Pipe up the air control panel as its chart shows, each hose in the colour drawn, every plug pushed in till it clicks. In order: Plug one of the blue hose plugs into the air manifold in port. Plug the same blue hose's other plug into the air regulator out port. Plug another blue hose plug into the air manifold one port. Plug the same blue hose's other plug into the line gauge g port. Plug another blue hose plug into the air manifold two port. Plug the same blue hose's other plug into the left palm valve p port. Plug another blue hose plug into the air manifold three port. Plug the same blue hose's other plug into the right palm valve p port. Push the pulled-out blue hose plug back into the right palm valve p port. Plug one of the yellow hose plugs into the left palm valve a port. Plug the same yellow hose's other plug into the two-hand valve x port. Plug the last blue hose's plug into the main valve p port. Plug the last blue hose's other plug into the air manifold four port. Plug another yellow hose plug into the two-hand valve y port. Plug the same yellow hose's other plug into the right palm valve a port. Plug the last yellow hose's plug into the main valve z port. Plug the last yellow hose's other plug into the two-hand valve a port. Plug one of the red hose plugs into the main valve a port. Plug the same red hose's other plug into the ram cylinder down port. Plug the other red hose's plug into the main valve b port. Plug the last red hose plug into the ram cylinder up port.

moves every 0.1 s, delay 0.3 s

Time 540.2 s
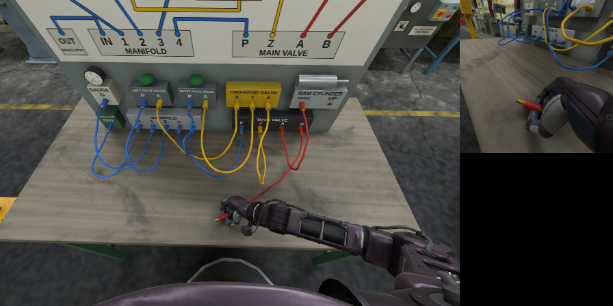C556 R492662298447582478459497591004t515525590i516546591m505537560r492534554l482533548e584608261 E502556

Ri506476481r500500498l500500498
hold
Rt503524484i506475480m500500498r500500498l500500498
R499497500500501500500
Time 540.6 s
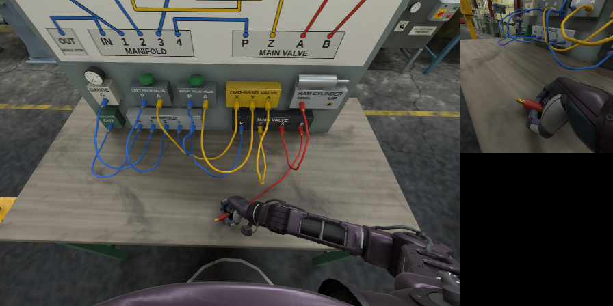C556 R492662298447582478459497591003t515526590i515547592m505537556r492534551l482533546e584608261 E502556

R500484500499502501500
R502469499497504502500t503524484i506474478m500501498r500501498l500501499
R509464499494507504500
R516466498491510505500
